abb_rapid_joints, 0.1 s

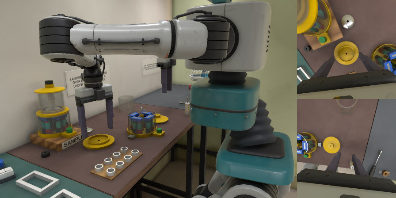R joints 115 60 -114 124 -81 82 -119, 371 -249 138, 0 0 -100, -1 -100 0, 47. L joints 93 38 -104 99 -89 78 -135, 464 169 56, -1 0 -100, -27 -96 0, 101. Torso joints 307. Base. Camera -83 740 367, 48 -84 -25, -87 -49 -2
T_ROB_R: MoveAbsJ [114.8,59.5,-113.5,123.8,-80.6,81.9,-118.6], vmax, fine, tool0;
T_ROB_R: g_MoveTo 46.8;
T_ROB_L: MoveAbsJ [92.6,37.8,-103.6,99.0,-89.3,78.1,-134.8], vmax, fine, tool0;
T_ROB_L: g_MoveTo 101.0;
Set_torso [306.9];
Set_base [0.0,0.0,0.0];

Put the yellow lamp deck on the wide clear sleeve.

T_ROB_L: MoveAbsJ [92.2,37.9,-103.9,99.2,-90.1,77.5,-134.4], vmax, fine, tool0;
Set_base [0.0,0.1,0.0];
